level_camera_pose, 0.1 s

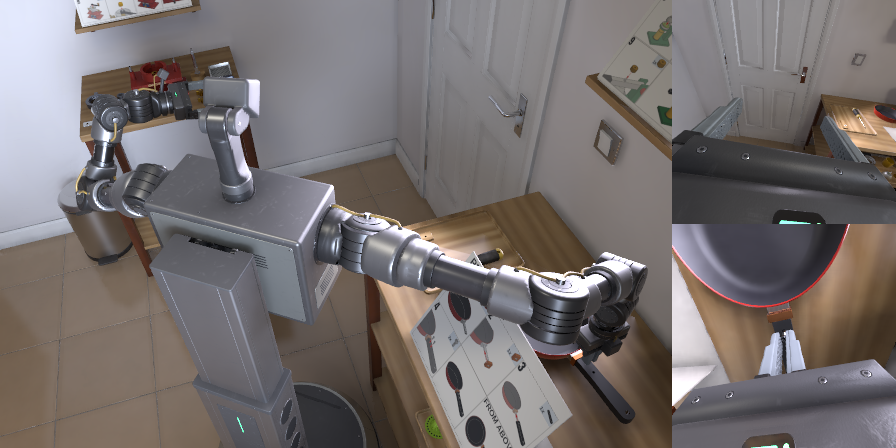R 498 1221 725, 0 100 0, 92 0 40, 8. L -410 921 1427, 92 15 35, 34 12 -93, 110. Base. Camera 2162, -5 71 70, 100 7 0
R624805431500600500592500540008 L397730607592515535534512407110 B500500500

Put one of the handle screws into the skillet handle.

R624807431500600500592500540000
